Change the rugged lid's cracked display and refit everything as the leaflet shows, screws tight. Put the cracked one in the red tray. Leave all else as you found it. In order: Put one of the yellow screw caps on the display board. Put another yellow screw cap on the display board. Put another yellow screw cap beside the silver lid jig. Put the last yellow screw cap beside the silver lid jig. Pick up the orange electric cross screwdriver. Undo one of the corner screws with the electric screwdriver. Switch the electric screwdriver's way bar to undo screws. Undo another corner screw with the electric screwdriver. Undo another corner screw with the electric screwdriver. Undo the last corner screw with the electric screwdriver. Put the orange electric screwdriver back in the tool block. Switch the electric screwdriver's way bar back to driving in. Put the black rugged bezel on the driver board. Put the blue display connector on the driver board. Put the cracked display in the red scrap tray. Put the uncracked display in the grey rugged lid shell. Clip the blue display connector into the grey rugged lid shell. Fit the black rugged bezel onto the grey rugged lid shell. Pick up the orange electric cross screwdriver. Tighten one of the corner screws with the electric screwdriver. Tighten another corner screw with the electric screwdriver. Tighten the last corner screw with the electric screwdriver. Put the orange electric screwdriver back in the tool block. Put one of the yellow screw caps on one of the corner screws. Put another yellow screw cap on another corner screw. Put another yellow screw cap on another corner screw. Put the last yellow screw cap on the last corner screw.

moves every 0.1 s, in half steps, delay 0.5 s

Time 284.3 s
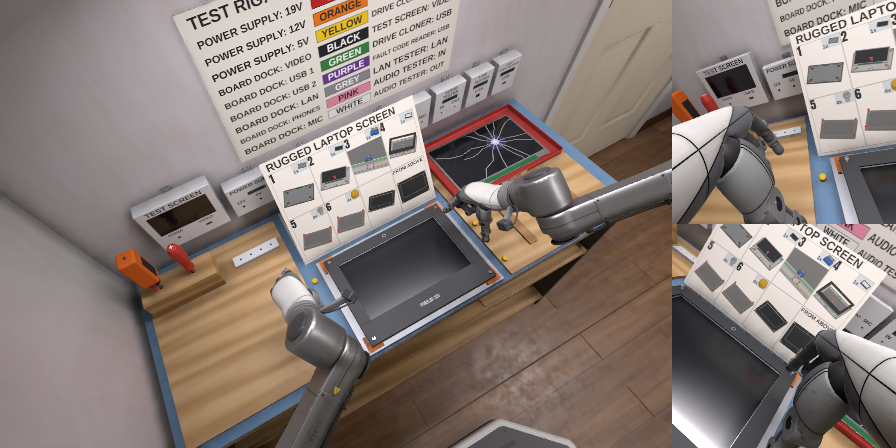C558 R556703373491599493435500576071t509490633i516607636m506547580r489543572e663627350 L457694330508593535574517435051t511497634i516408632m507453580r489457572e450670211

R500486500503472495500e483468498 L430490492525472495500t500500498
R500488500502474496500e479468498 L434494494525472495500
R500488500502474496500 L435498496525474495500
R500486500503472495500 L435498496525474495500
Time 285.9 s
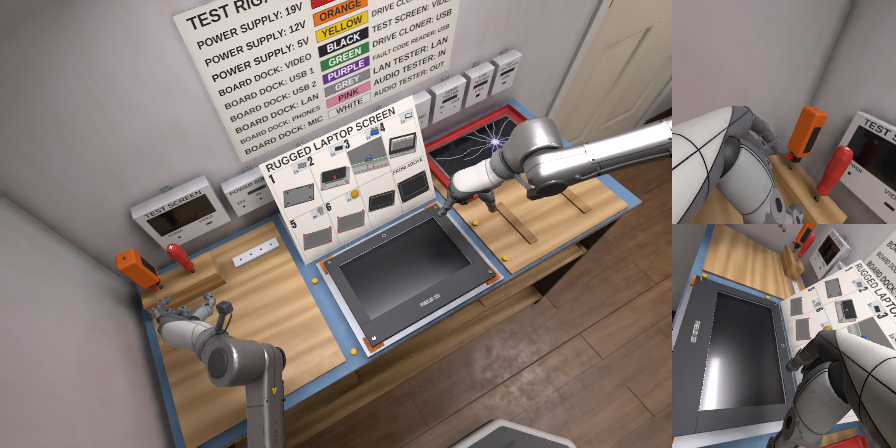C558 R555693375509600501401509508071t509490633i516607636m506547580r489543572e655608348 L397686327475552581597515520043t512490631i516408633m507453580r489456572e459689210

R503494499502488496500 L475494501513486497500
L487494498
hold
hold
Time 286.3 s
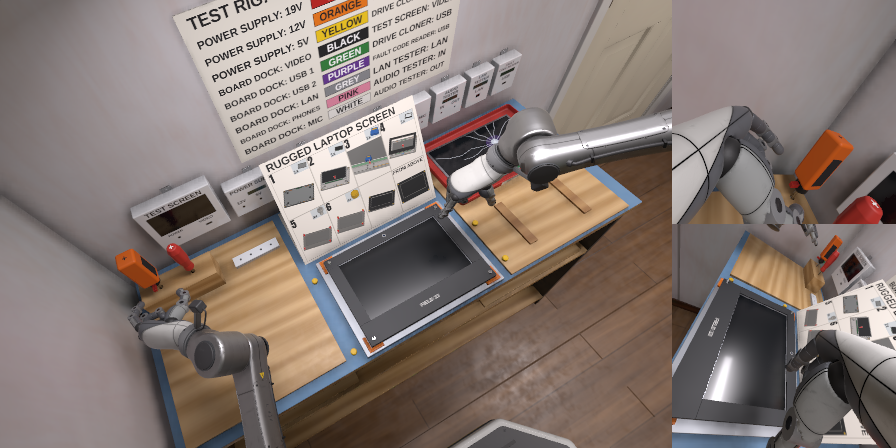C558 R555691375511599505401512488071t509490633i516607636m506547580r489543572e653611349 L381685327460538583591504542043t512490631i516408633m507453580r489456572e464693221

hold
hold
hold
hold
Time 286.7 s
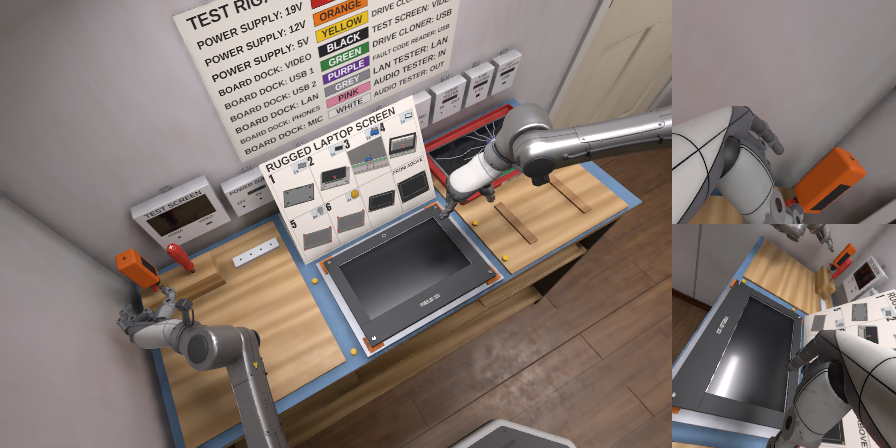C558 R555690375513599506403514482071t509490633i516607636m506547580r489543572e652611349 L377685327455534583588500547043t512490631i516408633m507453580r489456572e465693225

L504496500
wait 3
Li500499500m500500501
Lt499504502i502494502m499499512r500501505
Lt498511504i505487503m498490534r499499526
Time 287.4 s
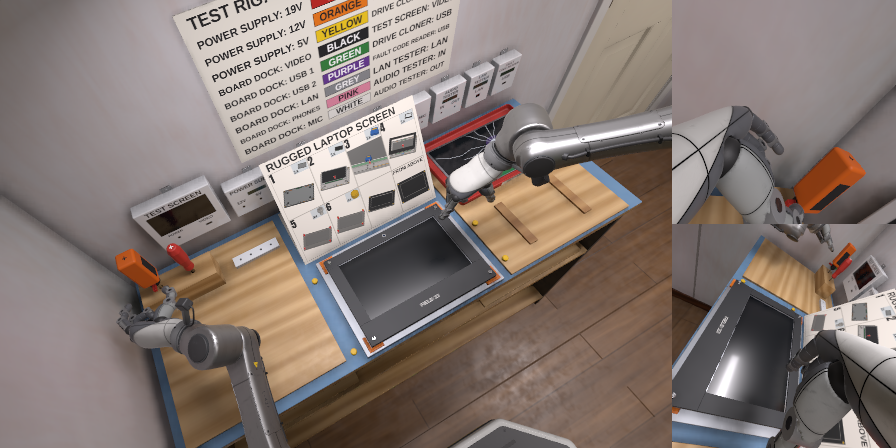C558 R555690375513599506403514482071t509490633i516607636m506547580r489543572e652611349 L377685327455534583588500547043t512490631i516408633m507453580r489456572e465693226

Lt497516502i506487502m499459549r498471553
Lt498514500i506490501m500444540r498440551
Lt499509499i504493499m501455517r500440529
Lm501474502r502466507
Lm501487500r501483498
Lm501493500
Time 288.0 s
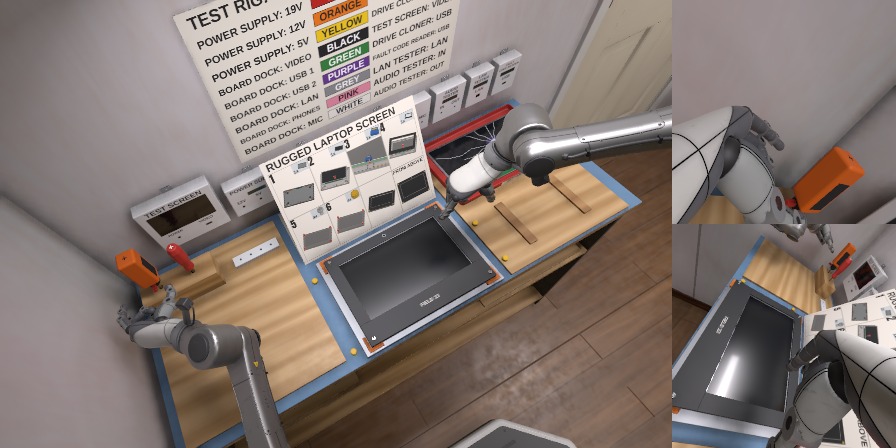C558 R555690375513599506403514482071t509490633i516607636m506547580r489543572e652611349 L377685327455534583588500547060t511499634i520397636m505448607r489458591e465693226

hold
L501496503t501494501i500506501m500505500r500502500
L496496512t501491501i500509501m500508500r500507500
L492496521t502489500i500511500m500511500r500510500e498482530
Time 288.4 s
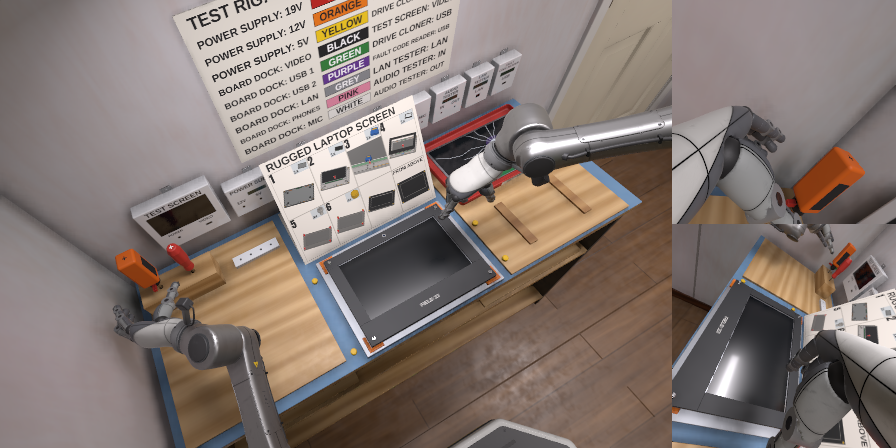C558 R555690375513599506402514482071t509490633i516607636m506547580r489543572e652611349 L377685327455534583588500547104t509510633i525388635m506390635r489393633e465693226

L489496526t502490500i500510500m500510500r500511500e498478535
L487496525t502490500i500510500m500510500r500510500
L487496525t501495500i500504500m500510500r500510500
L487496525t501495500i500503500m500505500r500505500
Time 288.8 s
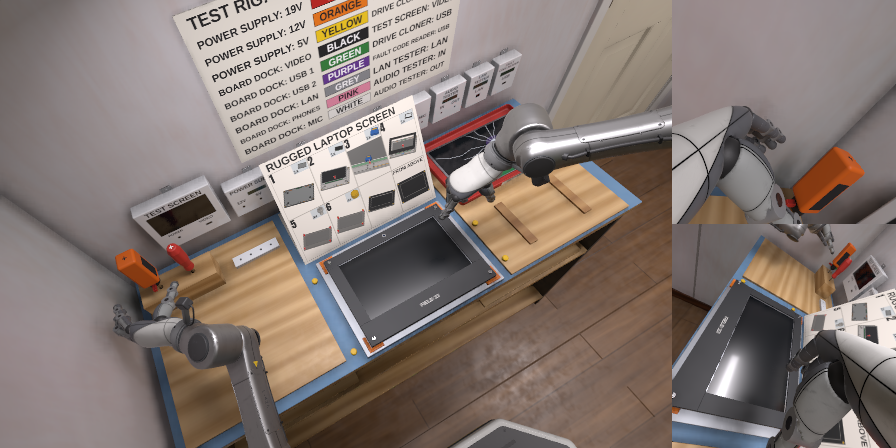C558 R555690375513599506402514482071t509490633i516607636m506547580r489543572e652611349 L376685329455534583588500548095t510504634i525394636m507393636r489391631e465692227

L488496528t501496500i500504500m500504500r500505500
L489496526
L489496526t500496500i500501500
L490496524t501484499i500507499m500506499
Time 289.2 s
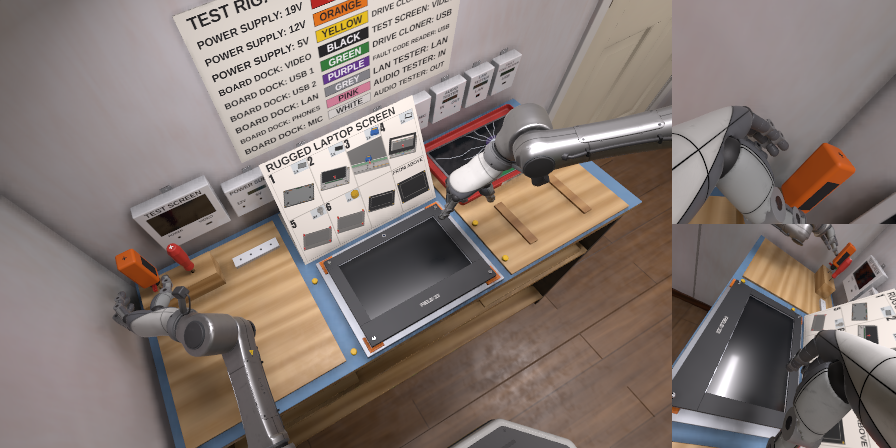C558 R555690375513599506403514482071t509490633i516607636m506547580r489543572e652611349 L373685334455534583588500547070t512492634i525406636m507406636r489405631e465688233

L491496522t500497500i500501500m500501500
L495496515t499504500m500499500
hold
hold
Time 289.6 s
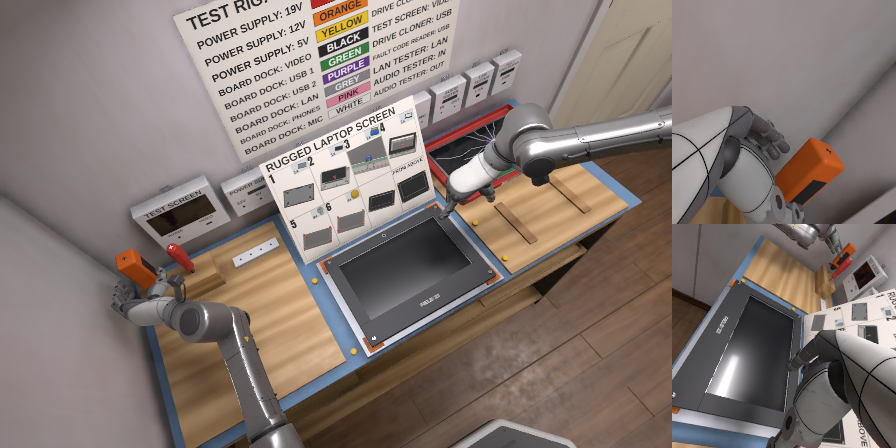C558 R555690375513599506402514482071t509490633i516607636m506547580r489543572e652611349 L370685340455534583588500547062t512488634i525410636m507410636r489410631e466684241

L502496496
hold
hold
Lt501496500i500503500m500504500r500504500
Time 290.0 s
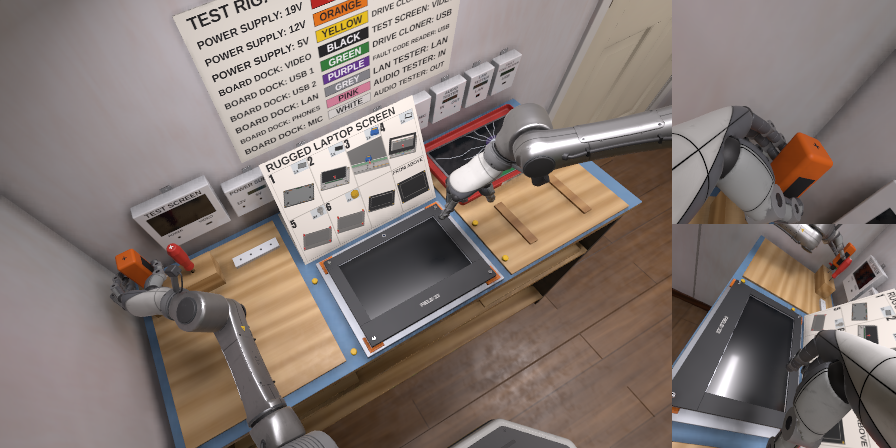C558 R555690375513599506402514482071t509490633i516607636m506547580r489543572e652611349 L368685344455534583588500547059t513487634i525411636m507411635r489410631e467680247

Lt501495500i500505500m500505500r500505500
Lt501495500m500505500r500505500
Lt501496500i500505500m500505500r500505500
Lt501496500i500506500m500505500r500505500
Li500506500m500505500r500505500
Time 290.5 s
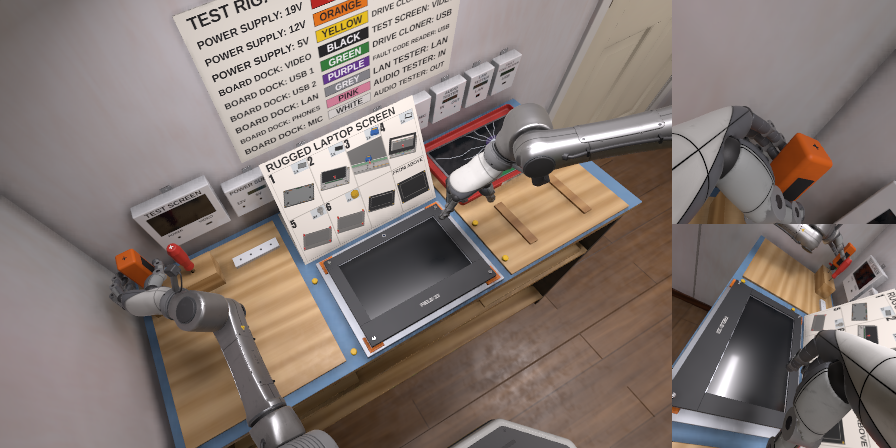C558 R555690375513599506402514482071t509490633i516607636m506547580r489543572e652611349 L368685344455534583588500547061t512488634i525411636m507411635r489410631e467680247

Lt501497500i500506500m500505500r500505500
Lt501496500i500506500m500505500r500505500
Li500503500m500505500r500505500
Lt500493499i500505499m500502499r500506500
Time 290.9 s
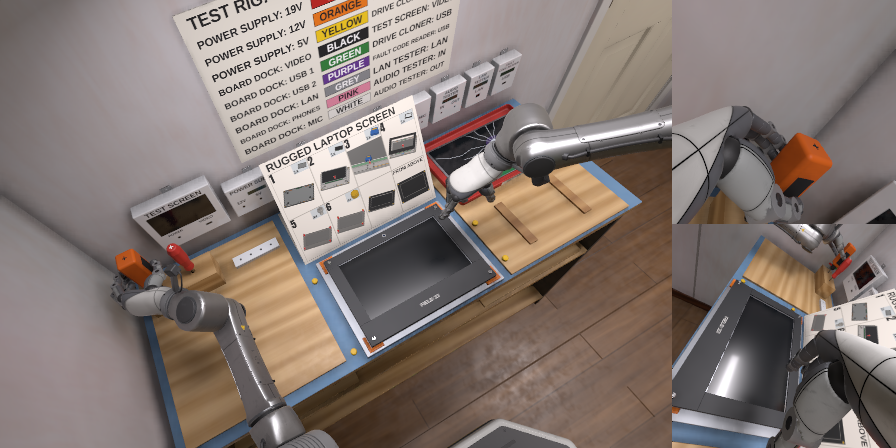C558 R555690375513599506402514482071t509490633i516607636m506547580r489543572e652611349 L368685344455534583588500547048t513482634i525417636m507418635r489417631e467680247

Lt502475494i499514496m500506498r500503499
Lt504460486i498522493m500510496r500506498
Lt505456483i498524492m499512496r500507498
Lt505456483i497526491m499514496r500506499
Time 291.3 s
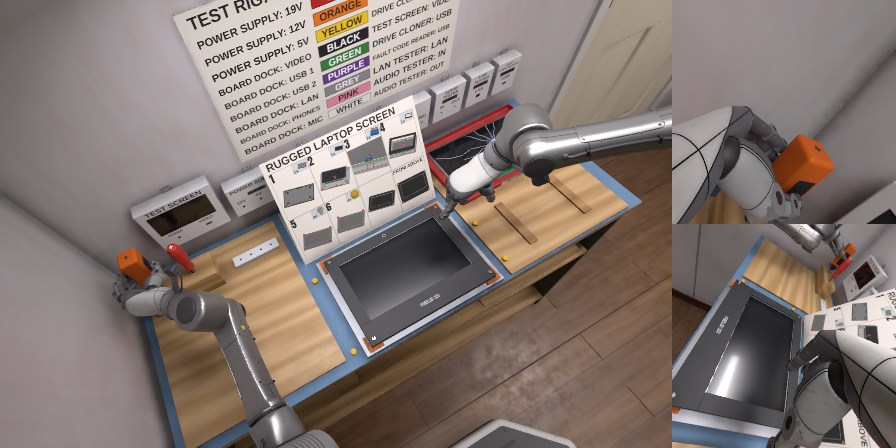C558 R555690375513599506403514482071t509490633i516607636m506547580r489543572e652611349 L368685344455534583588500548039t514479634i525424636m507423636r489423631e467680247

Lt505456483
Lt505456483
Lt505456482r500507498
Lt505456482m500513495
Lt505456482
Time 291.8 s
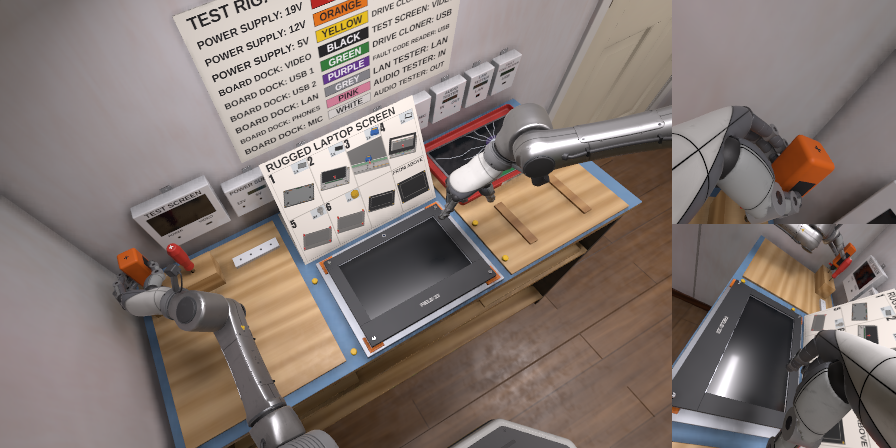C558 R555690375513599506402514482071t509490633i516607636m506547580r489543572e652611349 L368685344455534583588500548036t514477634i525425635m506424635r489424631e467680247

L504488497t505456482
L504472497t505456482
L504450497t505456482
L505434498t505456482
L506424496t504456482e488472505
L510422494t504456482e486472502
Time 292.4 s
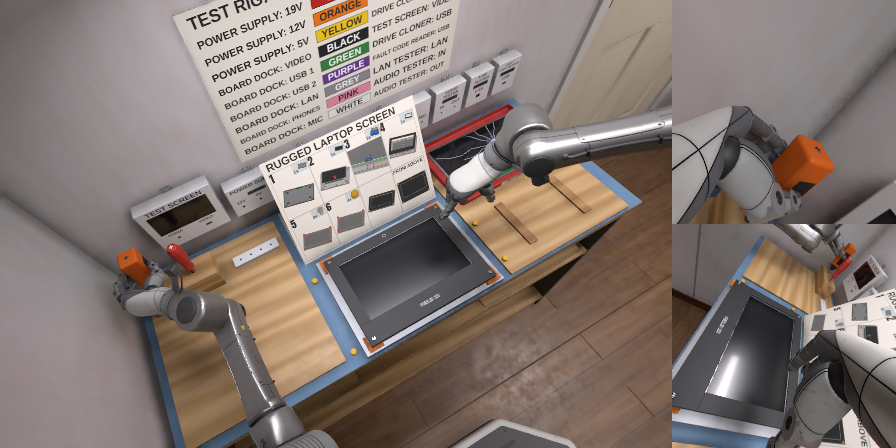C558 R555690375513599506403514482071t509490633i516607636m506547580r489543572e652611349 L368685344455535582588501548035t514477634i524425635m507425635r488424631e466680247

L526434480500504500500t504456482e485496477
L556454455500508500500t504456482e485530441
L578472439500512500500t504456482e488550418
L590478438502512501500t504456482e494550419
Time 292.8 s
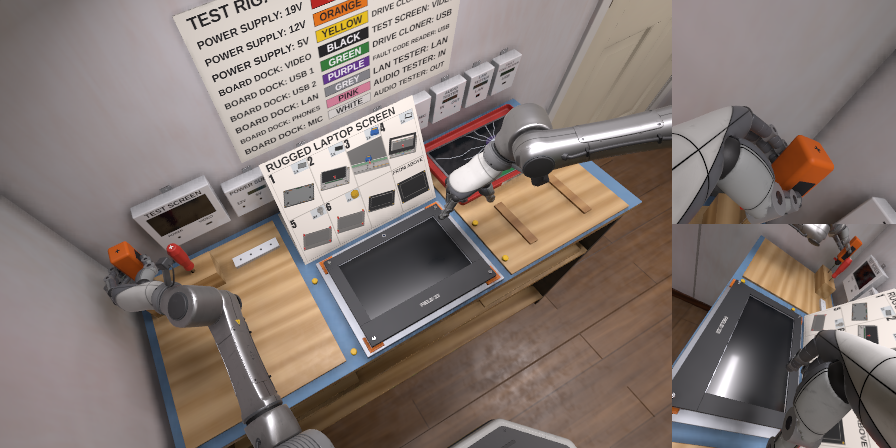C558 R555690375513599506403514482071t509490633i516607636m506547580r489543572e652611349 L368675344455534583588500548035t514477634i524425635m506425635r488424631e465678247

L597486455500512500500t504456482e501542436
L606494482500514500500t504456482e511536461
L606500507500514500500t504456482e518532487
L607506527500512500500t504456482e522530509
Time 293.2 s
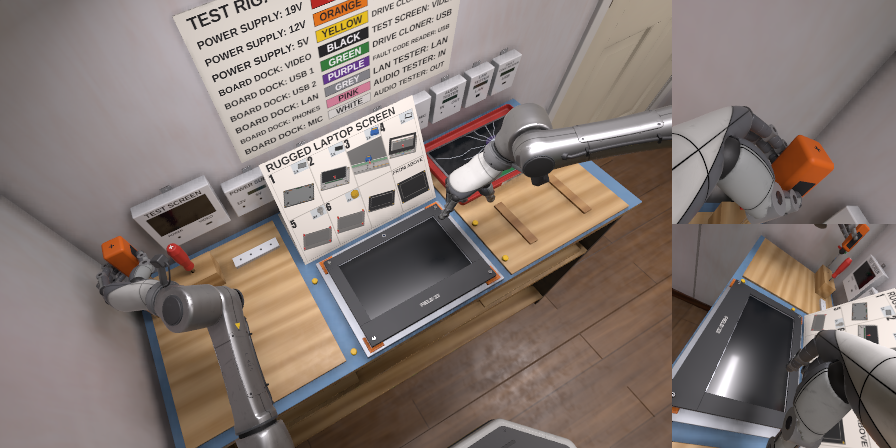C558 R555690375513599506403514482071t509490633i516607636m506547580r489543572e652611349 L378663336459535585590500543035t514477634i524425635m506425635r488424631e461682234

L605510537500510500500t504456482e527528522
L604510539500510500500t504456482e529526528
L604510539500510500500t504456482e529524531
L606508538500510500500t504456482e532522534
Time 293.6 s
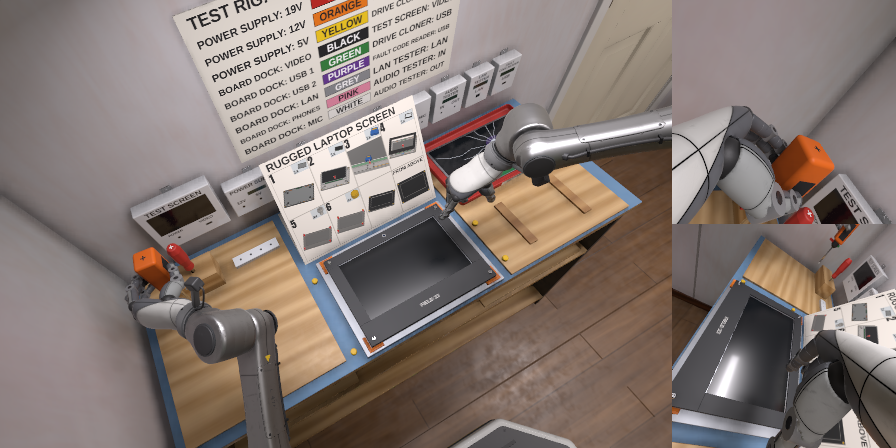C558 R555690375513599506402514483071t509490633i516607636m506547580r489543572e652611349 L399662331467534588594500535035t514477634i524425635m506425635r488424631e463690224

L605508540500510500500t503456482e534520535
L604510539500510500500t503456482e536520536
L604510539500510500500t503456482e536520536
L604510539500510500500t503456482e537516539
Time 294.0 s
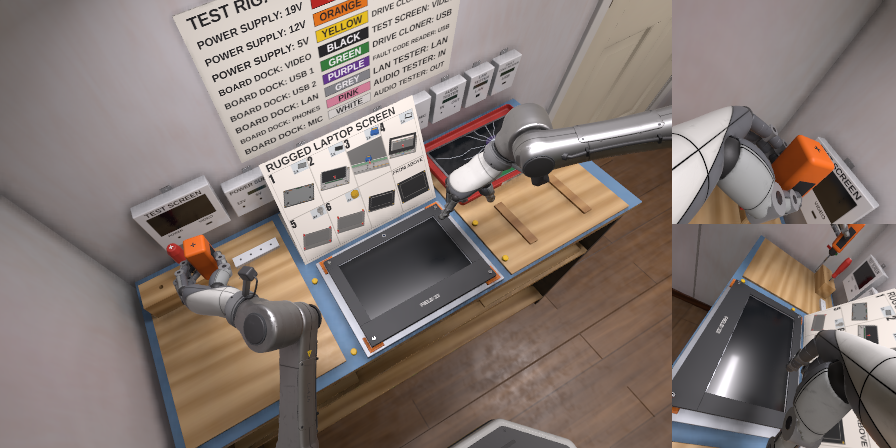C558 R555690375513599506403514482071t509490633i516607636m506547580r489543572e652611349 L420665339473534590596500529035t514477634i524425635m506425635r488424631e468696228

L604508539502510501500t503456482e538514539
L602508538502510501500t503456482e541514539
L596514535500510500500t503456482e541514534
L587524532500510500500t503456482e538516526
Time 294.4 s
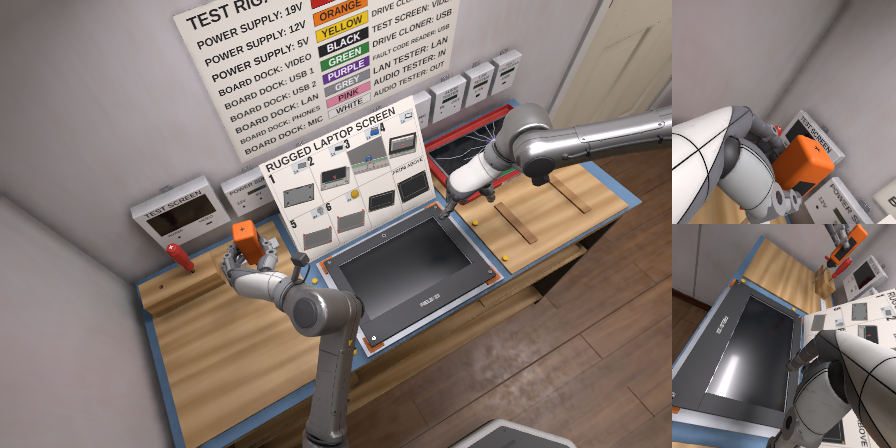C558 R555690375513599506403514482071t509490633i516607636m506547580r489543572e652611349 L442667348479535591597501523035t514477634i524425635m506425635r488424631e475700236

L563532523500508500500t503456482e531516514
L529534508t503456482e518514500
L507526499t503456482e506510492
L500512496t503456482
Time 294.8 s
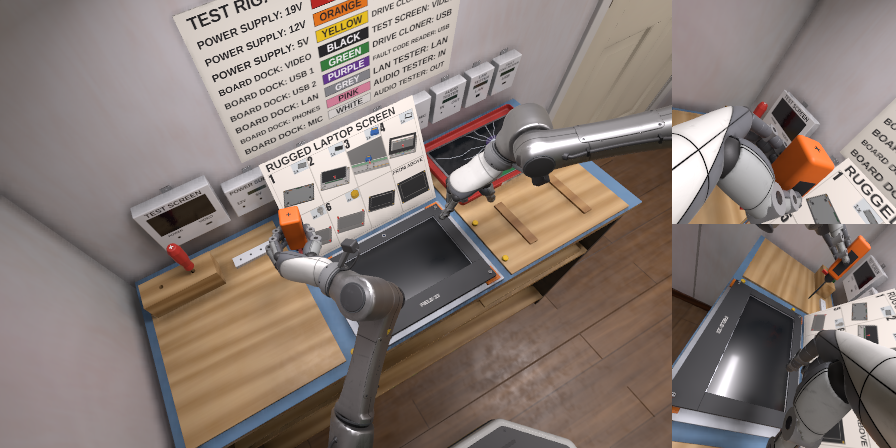C558 R555690375513599506402514482071t509490633i516607636m506547580r489543572e652611349 L464670356485534593599501516035t514477634i524425635m506425635r488425631e484703243

Lt503456482
Lt502456482
Lt502456482
Lt502456482
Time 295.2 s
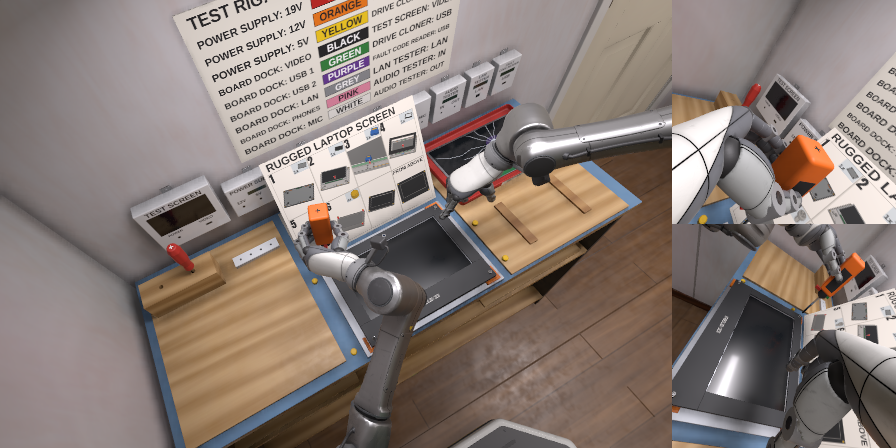C558 R555690375513599506402514482071t509490633i516607636m506547580r489543572e652611349 L472677360487534593599501513035t514477634i524425635m506425635r488425631e488706244

Lt502456482
L497496496t502456482
Lt502456482
Lt502456482
Lt502456482
Lt502456482
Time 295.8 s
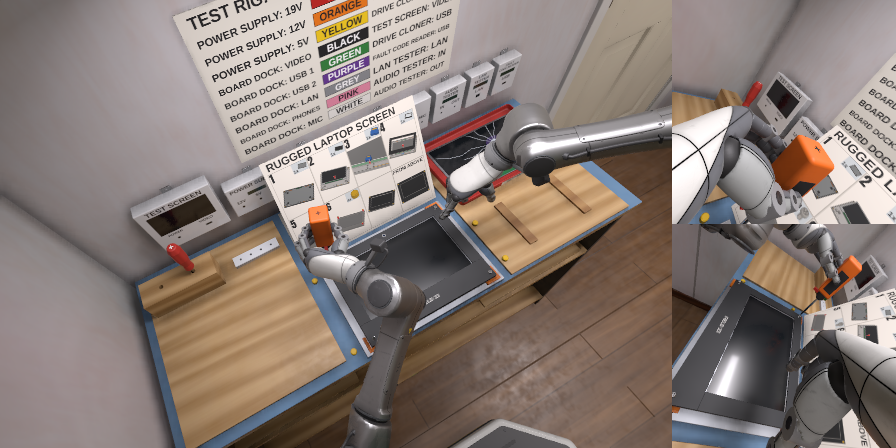C558 R555690375513599506402514482071t509490633i516607636m506547580r489543572e652611349 L472678359488534593599501513035t514477634i524425635m506425635r488425631e488707243

Lt502456482
L502496496499500497500t502456482
L499496497t502456482
L499496497499500497500t502456482
L499496497t501456482
Lt501456482
Lt501456482
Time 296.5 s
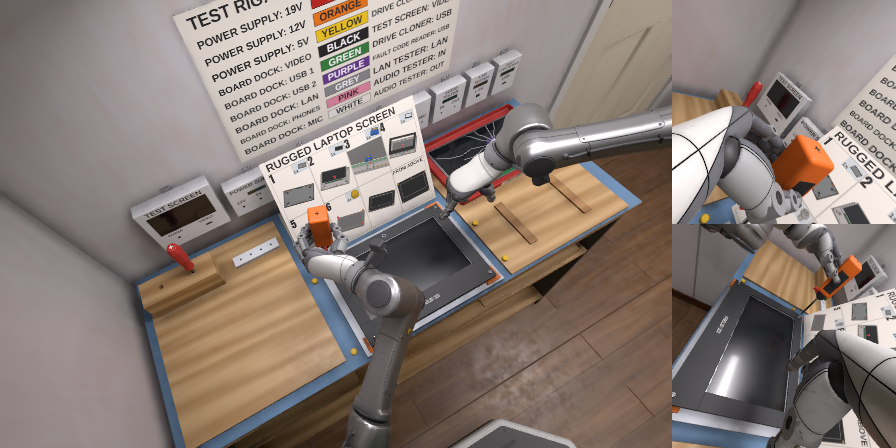C558 R555690375513599506402514482071t509490633i516607636m506547580r489543572e652611349 L472678359488535593599501513035t514477634i524425635m506425635r488425631e488707243

Lt501456482
Lt501456482
Lt501456482
L501496498t501456482
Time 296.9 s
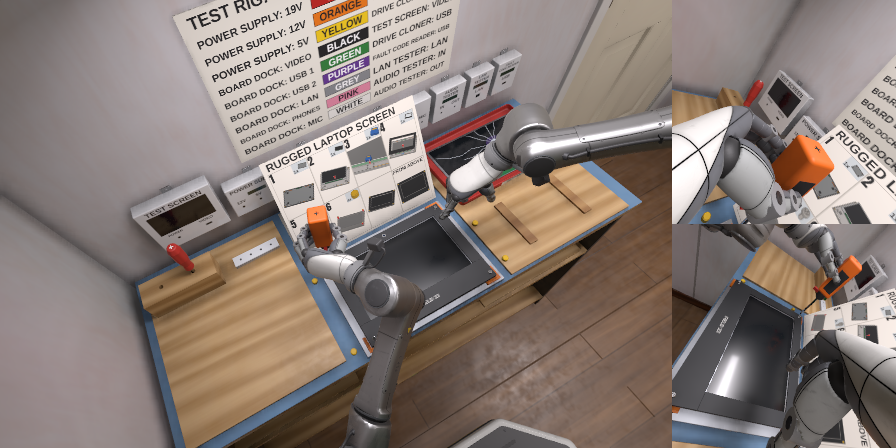C558 R555690375513599506402514482071t509490633i516607636m506547580r489543572e652611349 L472678359489535593599499513035t514477634i524425635m506425635r488425631e488707244

L500496500t501456482
L500496500501500503500t501456482
L500498500t501456482
Lt501456482
L501496498t501456482
Lt501456482
Lt501456482
Lt500456482i499525491
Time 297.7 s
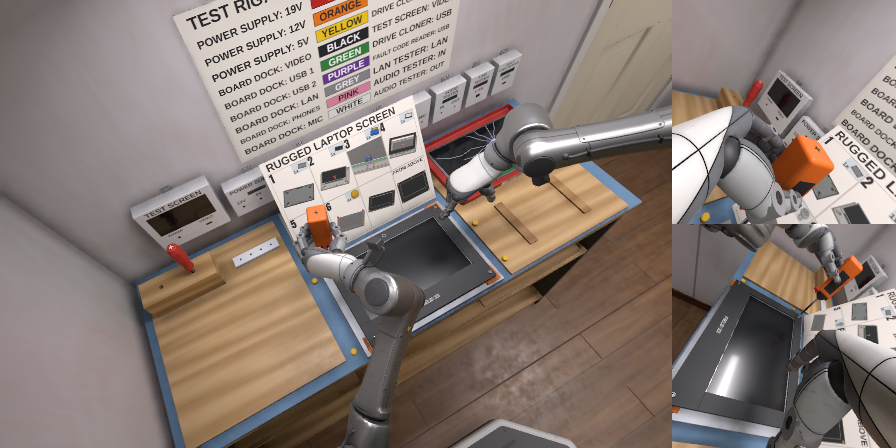C558 R555690375513599506402514482071t509490633i516607636m506547580r489543572e652611349 L471678360488535593599500513035t514477634i524425635m506425635r488425631e488706244

L501496494t500456482
L502496492499502497500t500456482i498525492
Lt500456482i497524492
Lt500456482
Lt500456482
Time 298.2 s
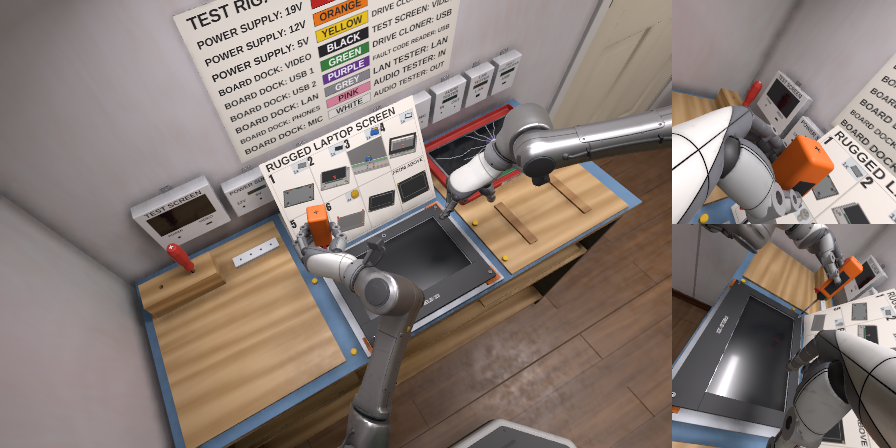C558 R555690375513599506402514482071t509490633i516607636m506547580r489543572e652611349 L471678360488535593599500513035t514477634i525425635m506425635r488424631e488706244

Lt500456482
Lt500456482
Lt500456482
L502498496t500456482
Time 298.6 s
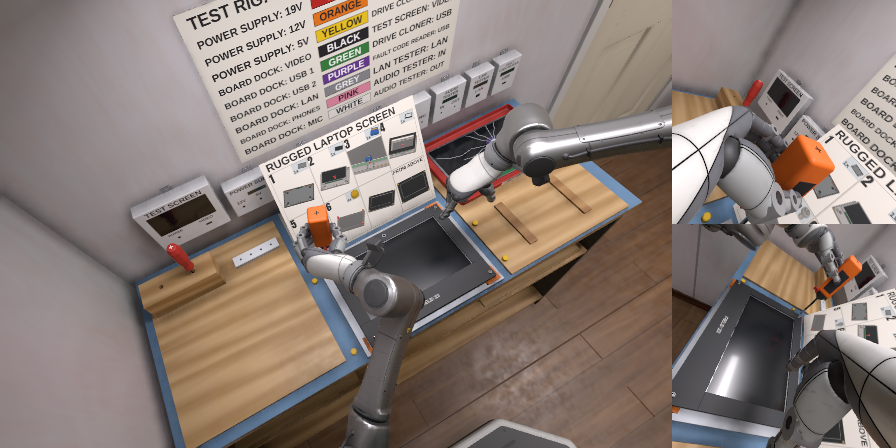C558 R555690375513599506402514482071t509490633i516607636m506547580r489543572e652611349 L471678359489536593599499512035t514477634i526426635m507425635r489424631e488707244

L502502496t500456482
L502504496t500456482
L501504498t500456482
L501506498t500456482
L501506498t500456482
L499508497t500456482
L499512497t500456482
L499516497t500456482
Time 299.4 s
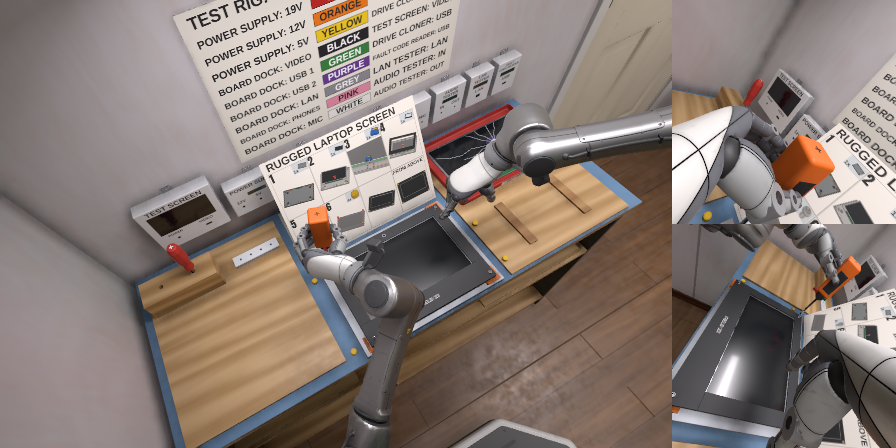C558 R555690375513599506402514482071t509490633i516607636m506547580r489543572e652611349 L472679359489536593599499512035t514477634i526426635m507425635r489424631e488707243

Lt500456482
L498516499t500456482
L499516502t500456482r500507498
Lt500456482e497500501
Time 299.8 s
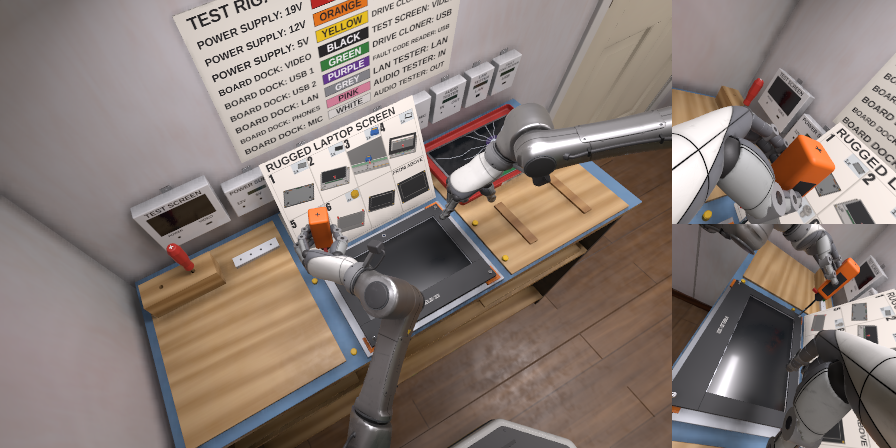C558 R556690375513599506402514482071t509490633i516607636m506547580r489543572e652611349 L472679359489535593599499512035t514477634i526426635m507425635r489424631e489707243

Lt500456482
L496516498t500456483
Lt500456483i497525492r500506499
Lt500456482
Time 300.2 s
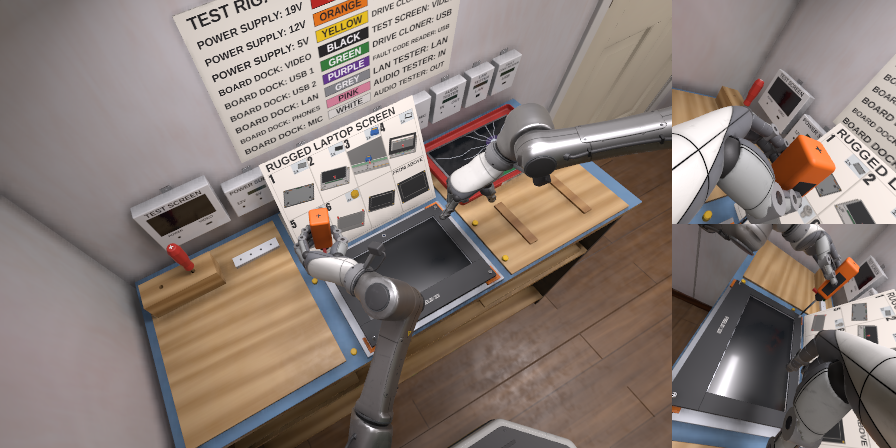C558 R556690375513599506402514482071t509490633i516607636m506547580r489543572e652611349 L472680359489535593599500512035t514477634i526426635m507424635r489423631e489708242

Lt500456482
Lt500456483r500507498
L498516499t501457482
Lt501456482
